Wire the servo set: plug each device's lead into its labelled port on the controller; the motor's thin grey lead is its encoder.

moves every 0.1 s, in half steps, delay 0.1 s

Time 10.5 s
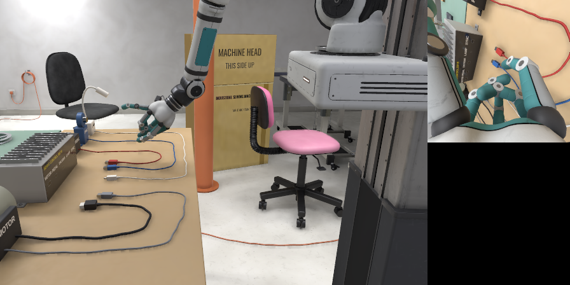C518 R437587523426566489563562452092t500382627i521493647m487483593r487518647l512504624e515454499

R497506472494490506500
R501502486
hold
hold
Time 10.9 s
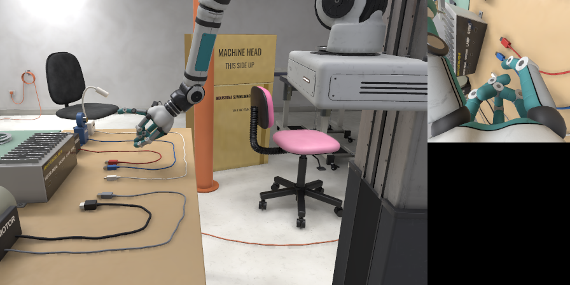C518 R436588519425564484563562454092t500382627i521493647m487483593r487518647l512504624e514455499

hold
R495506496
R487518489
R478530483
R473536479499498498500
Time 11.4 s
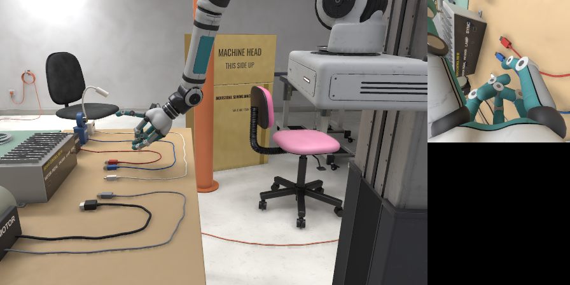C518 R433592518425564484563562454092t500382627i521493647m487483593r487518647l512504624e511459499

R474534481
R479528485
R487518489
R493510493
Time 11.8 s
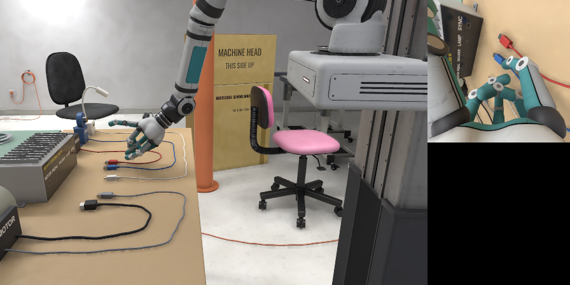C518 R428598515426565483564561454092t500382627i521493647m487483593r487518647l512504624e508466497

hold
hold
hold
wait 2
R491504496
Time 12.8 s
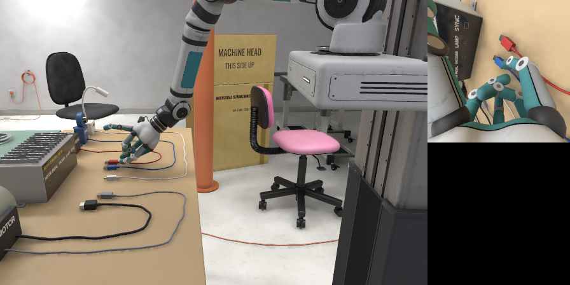C518 R422602513426565483564561454092t500382627i521493647m487483593r487518647l512504624e504472495

R474520492
R486512497
R493506497
R499502498
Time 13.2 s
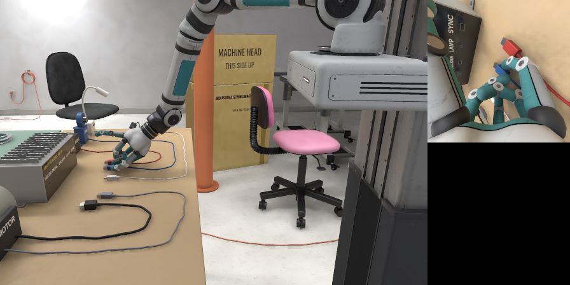C518 R417606512426565483564562455092t500382627i521493647m487483593r487518647l512504624e503476493

hold
hold
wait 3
Ri494502500r504494500
hold
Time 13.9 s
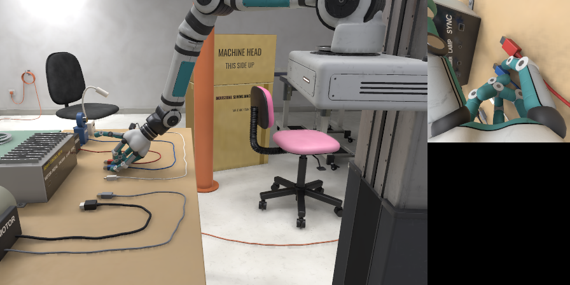C518 R417607512425565483564562454091t500382627i520493647m487483593r488518647l512504624e503477493

Ri494502500
Ri494502500r504494500
Ri494502500r504495500
Ri494502499r504495499
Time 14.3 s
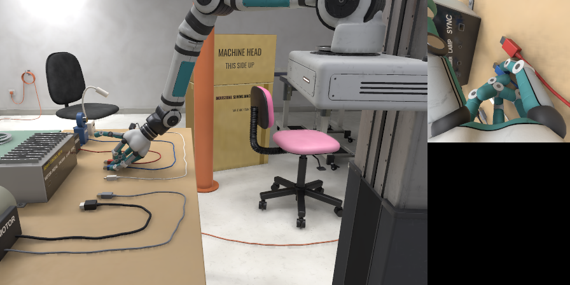C518 R417607512425565483564562454087t500382627i515494649m487483593r490513649l512504624e503477493

Ri494503499r505494498
Ri492504497r507493497
hold
Ri492505497
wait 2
R499490498500502500500
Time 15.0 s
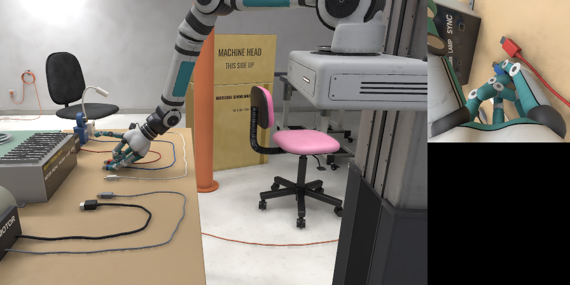C518 R417607512425565483564562454087t500382627i514494650m487483593r490511650l512504624e503476493

R497480499500504500500
R488466500500504500500
R479460504500504500500
R454460509500506500500
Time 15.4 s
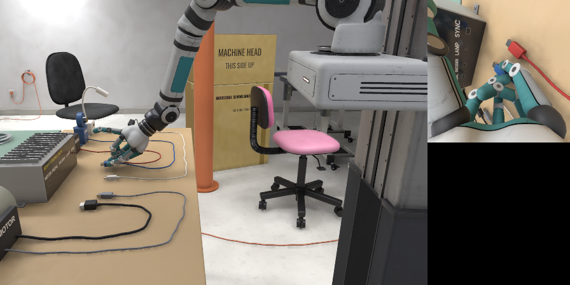C518 R414601512425565486563562452087t500382627i515494651m487483593r490511650l512504624e502472492

R437470513500508500500
R432480511500508500500
R440490509500508500500
R453496503500508500500
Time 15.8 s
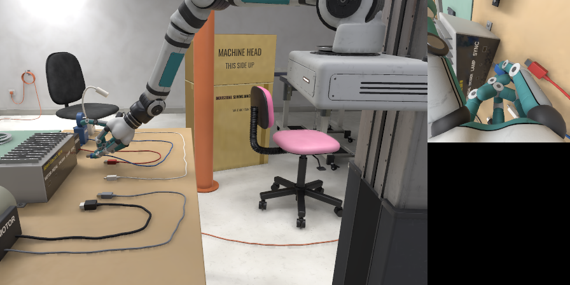C518 R400597515425565489560561449087t500382627i515494651m487483593r490511650l512504624e499475488

R462496500
R476498498500504500500
R487498498
R496498498
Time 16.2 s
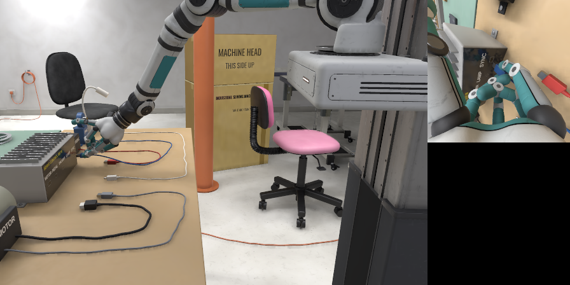C518 R394597515425565492559561447087t500382627i515494651m487483593r490511650l512504624e498478486

hold
R502498499
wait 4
R504496500
hold
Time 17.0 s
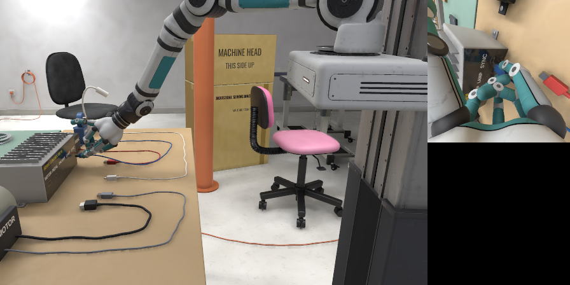C518 R394597515424565492559561447087t500382627i515494651m487483593r490511650l512504624e498478486

hold
hold
R497496499503502501500
R496496500505506501500
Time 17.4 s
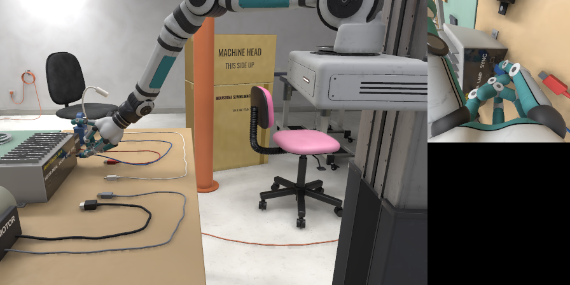C518 R394597515424565493558562447087t500382627i515494651m487483593r490511650l512504624e498478486

R495496499
R495498499
R493498500
R493498500
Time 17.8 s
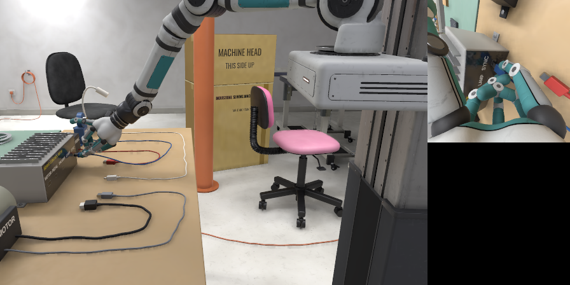C518 R392597515424565495557563447087t500382627i515494651m487483593r490511650l512504624e497478485

R496498498
R498498497
R496496498
hold
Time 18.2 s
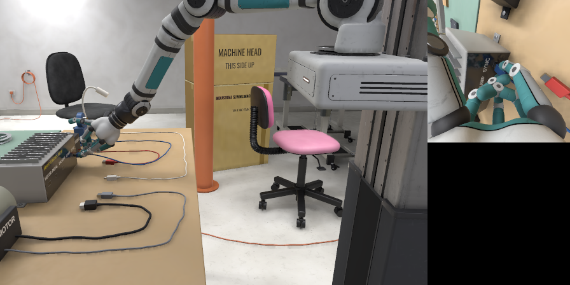C518 R391597515424565495557563447087t500382627i515495651m487483593r491512650l512504624e497479485

R496496498
hold
R495498499
R495498499
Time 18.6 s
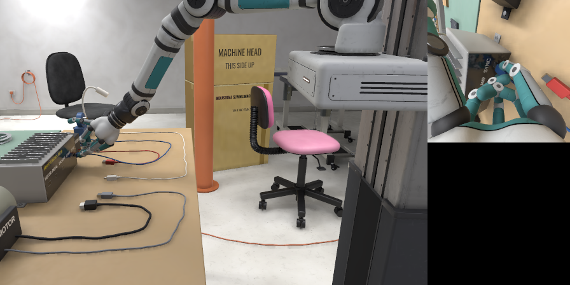C518 R391597515424565495557563447087t500382627i515495651m487483593r491512650l512504624e497479485

R493496497
hold
hold
R496498498
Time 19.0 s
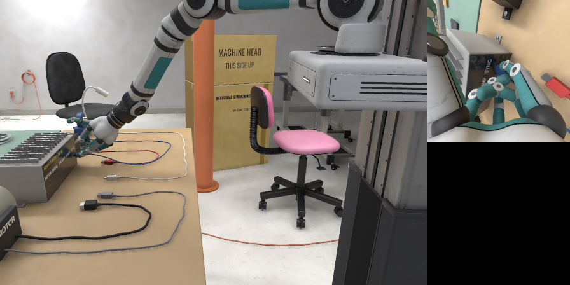C518 R390596515424565495557563447087t500382627i515495651m487483593r491512650l512504624e497479484

hold
hold
hold
Ri506498501r496505501
hold
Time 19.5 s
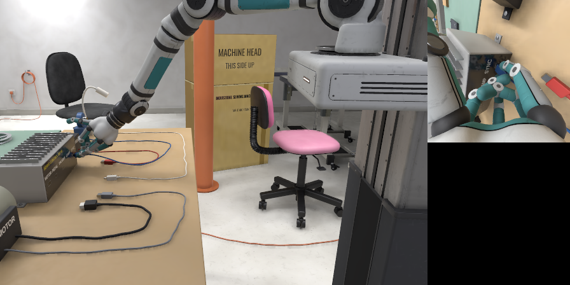C518 R390596515424565495557563447087t500382627i516495651m487483593r491513650l512504624e497480484

Ri506498500r496505500
Ri506498500r497504500
Rr497504500
Ri503499499r498503499
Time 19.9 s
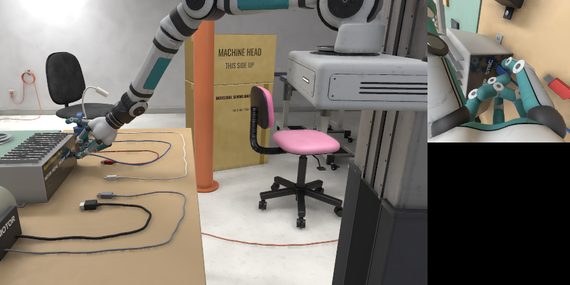C518 R389597515424565495557563447092t500382627i523493651m487483593r487518650l512504624e496480484

Rr498502499
hold
Ri499500498r500500498
Ri499500498r501499498
Ri499500498r501498498
Ri499500498
R504498500
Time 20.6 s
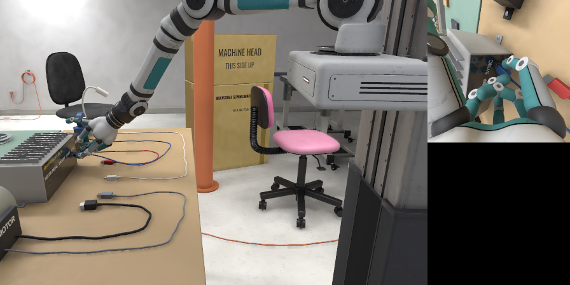C518 R389596515424565495557563447092t500382627i522493648m487483593r486518647l512504624e497480484

R515498502i499500499
R527500502498500501500
R529506501497500502500
R524512502
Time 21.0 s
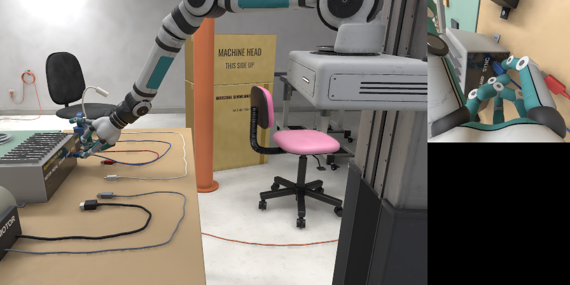C518 R393597515424564495556563446092t500382627i521493647m487483593r486518647l512504624e497478486

R513508502498500501500
R504502500
hold
hold
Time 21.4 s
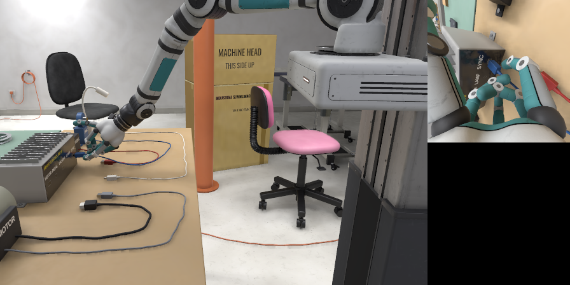C518 R395599516423564494556562446092t500382627i521493647m487483593r486518647l512504624e498479486

hold
Ri494502500r504495500
hold
Ri494502500r504495500
Ri494502500r504494499
Ri495502500r503496499
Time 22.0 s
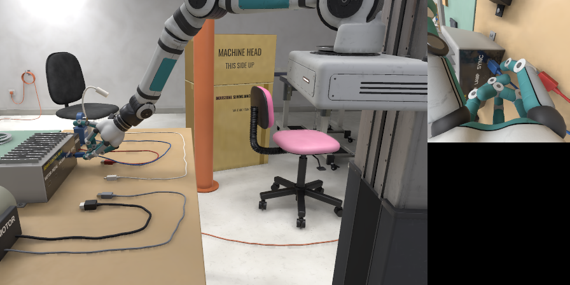C518 R395599516423564494556562446088t500382627i516495647m487483593r490513648l512504624e498479486

hold
hold
hold
hold
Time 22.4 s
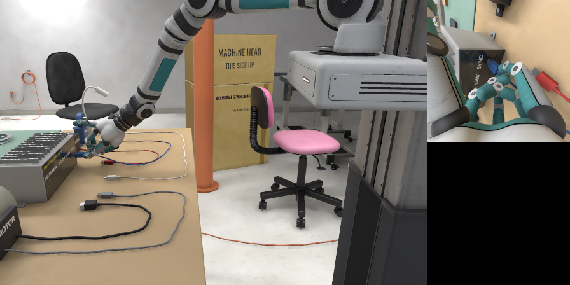C518 R395599516423564494556562446085t500382627i512496647m487483593r492510647l512504624e498479486

R499496498
R495496499499498498500
R492492498
R489488497i500499500
R485486498
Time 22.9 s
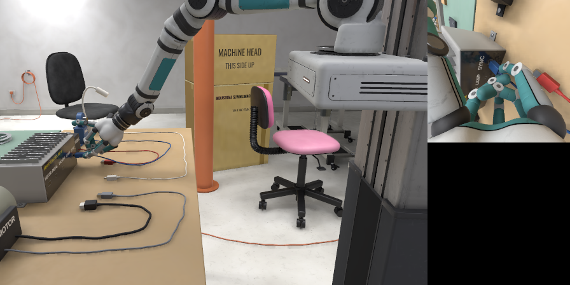C518 R394598516424565493557561446086t500382627i513498647m487483593r494512647l512504624e498479486

R479488496
R476490496
R475490497r496496500
Rr497495500
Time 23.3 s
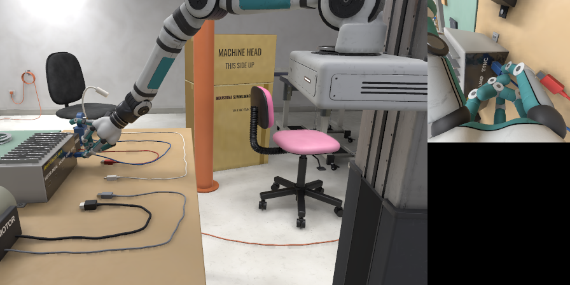C518 R391597516425565493558561446087t500382627i515501647m487483593r496515647l512504624e497480485

R484492496
hold
R486492497
hold
R499496498
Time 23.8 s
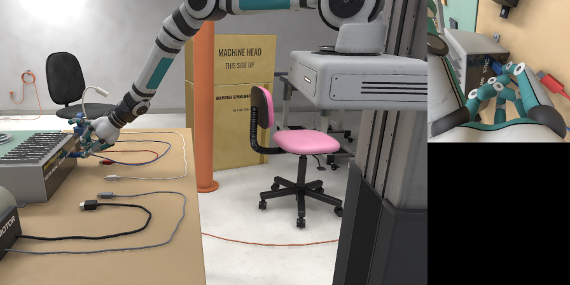C518 R391597516425566493558561446088t500382627i516502647m487483593r497516647l512504624e497480485

R511500498
R519504500
R526506500i496499499r499498500
R522504501i498499499r499499500
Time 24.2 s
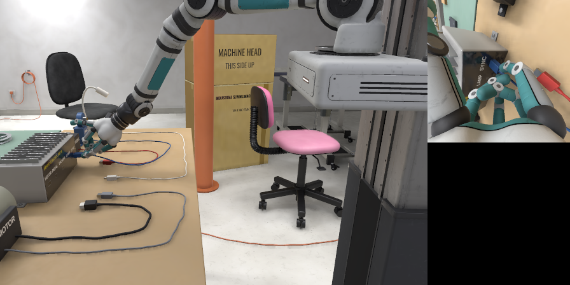C518 R394598515424565493557562446085t500382627i513496647m487483593r494510647l512504624e498479486

Rr500499500
Ri500499500
hold
Ri506498500r496505500
Ri506498500
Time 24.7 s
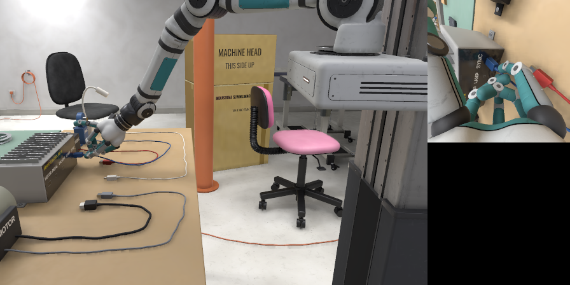C518 R395599516424565493557562446085t500382627i512496647m487483593r493510647l512504624e498479487

Ri506498500
Ri506498500r496505500
Rr497504500
hold
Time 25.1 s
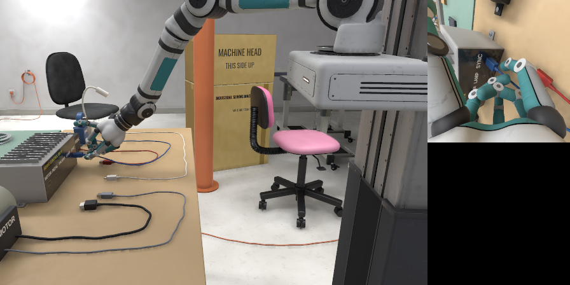C518 R395599516424565493557562446089t500382627i519494646m487483593r489515647l512504624e498479487

hold
Rr499501500
hold
hold
R506486499
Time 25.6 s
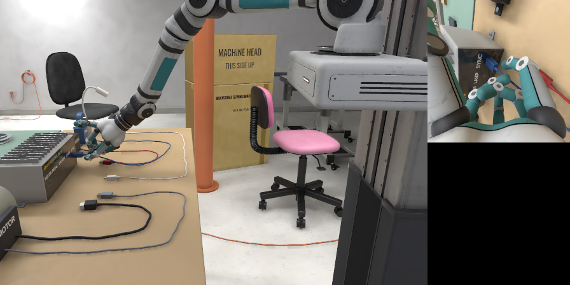C518 R395599516424565493557562446092t500382627i521493646m487483593r487518647l512504624e498479487

R512472497
R525462492500498500500
R539460483500496500500
R555468471500494500500
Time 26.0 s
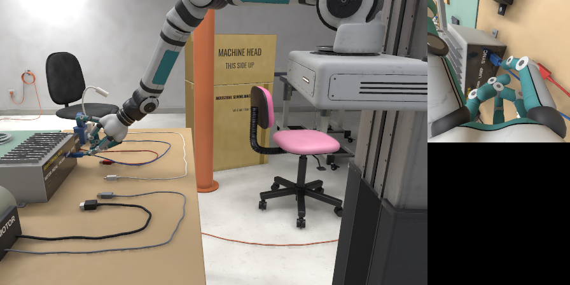C518 R400592514424565492558562447092t500382627i521493646m487483593r487518647l512504624e499469487

R568480458500494500500
R575494450500494500500
R576500449500494500500
R575506450498494501500
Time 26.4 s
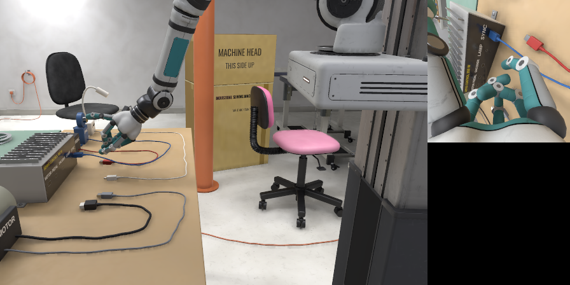C518 R415590504424565489560562449092t500382627i521493646m487483593r487518647l512504624e502459486

R573512451498494501500
R564520456500494500500
R553528463
R540530473500496500500
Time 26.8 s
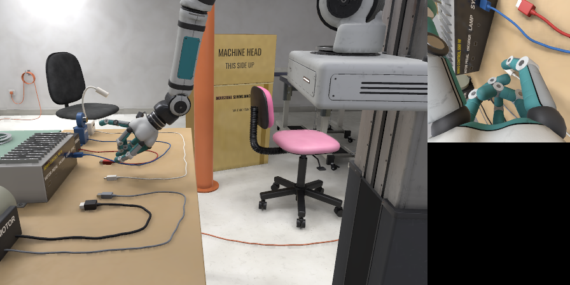C518 R428594495424564487561562451092t500382627i521493646m487483593r487518647l512504624e503457486

R529528482
R518518491
R512512493
R507504496500498500500
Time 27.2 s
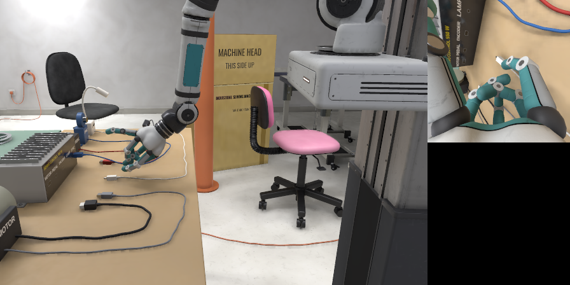C518 R433599493425564486562562452092t500382627i521493646m487483593r487518647l512504624e502460487

R503500498
hold
hold
hold
R492504498
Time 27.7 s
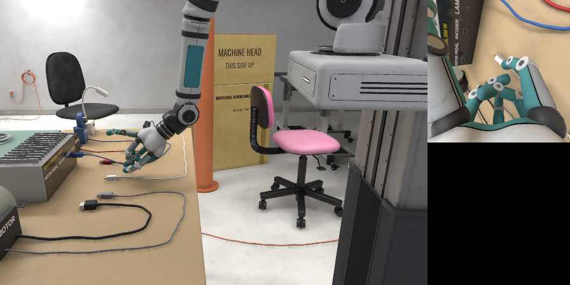C518 R433599492425564485562562453092t500382627i521493646m487483593r487518647l512504624e502460487

R481510495
R470520493
R464526494
R466524495
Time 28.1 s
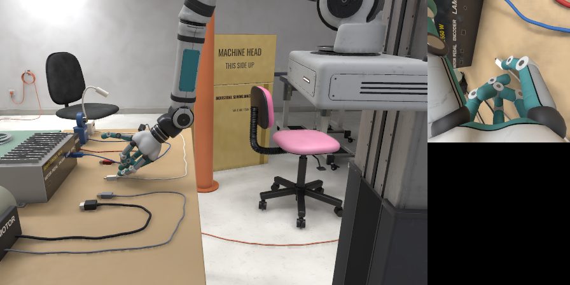C518 R427603491425564485562562453092t500382627i521493646m487483593r487518647l512504624e499466485

R475520494
R486512497
R495506499
R499502498
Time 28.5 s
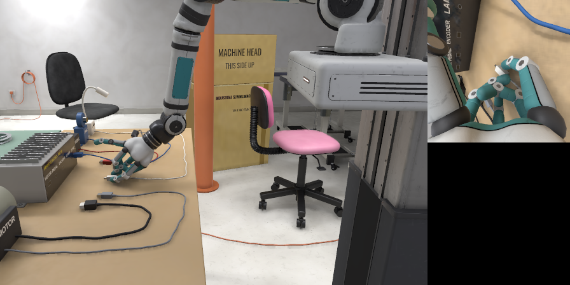C518 R423607491425564485562562453092t500382627i521493646m487483593r487518647l512504624e498470484

hold
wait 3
Ri494502500r504495500
hold
Ri494502500r504495500
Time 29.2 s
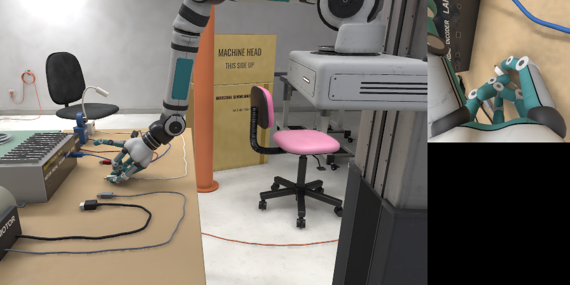C518 R423607491425564485562562453090t500382627i519494647m487483593r488516647l512504624e498470484

Ri494502500r504495500
Ri494502500r504494500
Ri493502499r504494499
Ri493503498r505493497
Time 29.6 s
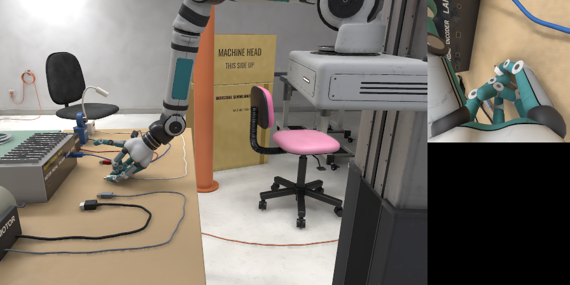C518 R423607491425564485562562453086t500382627i513495648m487483593r492511648l512504624e498470484

Ri492504497r507491495
Ri492505496
Ri491505496
Rr507494496
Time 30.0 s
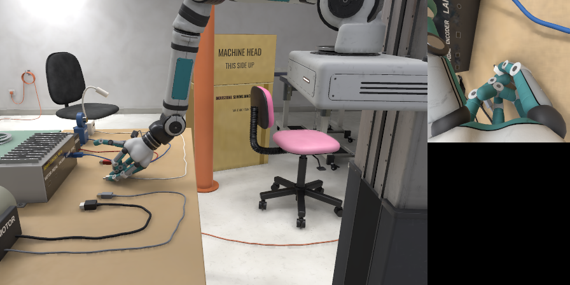C518 R423607491425564485562562453085t500382627i513495649m487483593r492509648l512504624e498470484

hold
R500496500
R498486501499502498500
R495474503
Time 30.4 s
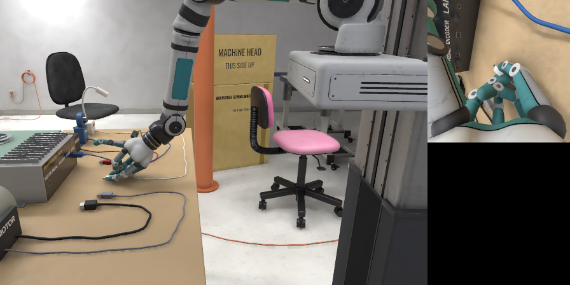C518 R423607491425564485562562452086t500382627i512495649m487483593r491510649l512504624e498469484

R483462510500504500500
R468458520501506502500
R444464534501508502500
R424474544500510500500
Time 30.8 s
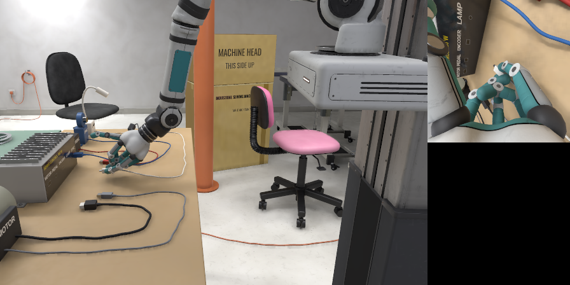C518 R417599494424564488561562450086t500382627i512495649m487483593r491510649l512504624e498465483

R421486544502510499500
R430490536502508499500
R444494523501506502500
R456498513501506502500
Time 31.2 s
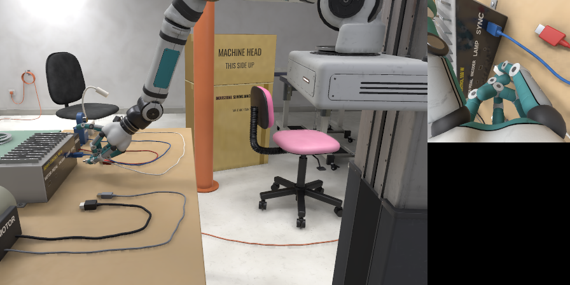C518 R401597503424565493558562447086t500382627i512495649m487483593r491510649l512504624e496470481

R470500504
R481498500
hold
R502500499
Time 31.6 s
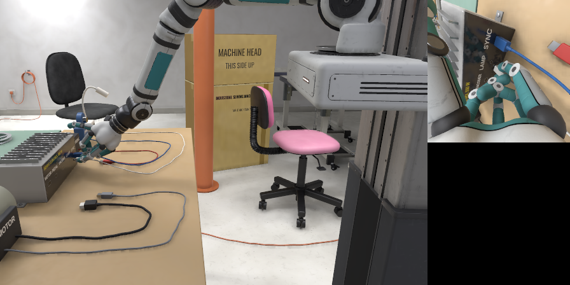C518 R395597504424565495557562446086t500382627i512495649m487483593r491510649l512504624e495473480

hold
hold
hold
R495498499503500498500
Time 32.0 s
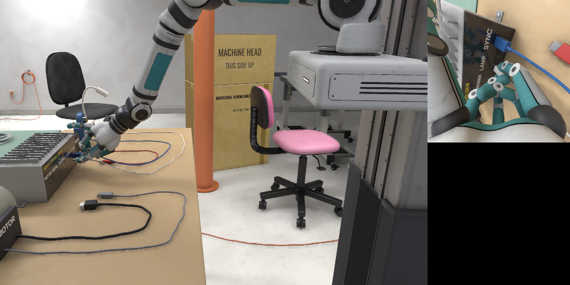C518 R395597504424564495556562446086t500382627i512495649m487483593r491510649l512504624e495473480

R487496498506500499500
R486496497
R490498499
R495498499
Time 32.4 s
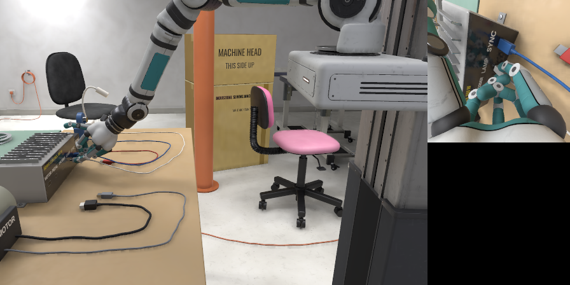C518 R392598503424565496557563448086t500382627i512495649m487483593r491510649l512504624e494475479

R497496499
R497496499
R496498500
R495498499
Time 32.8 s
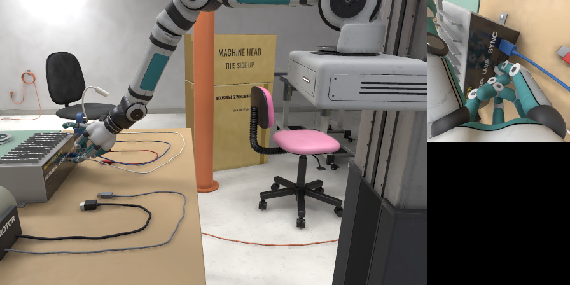C518 R391597503424565496557563448086t500382627i512495649m487483593r492510649l512504624e494475479

hold
R496498498
R495498499
hold
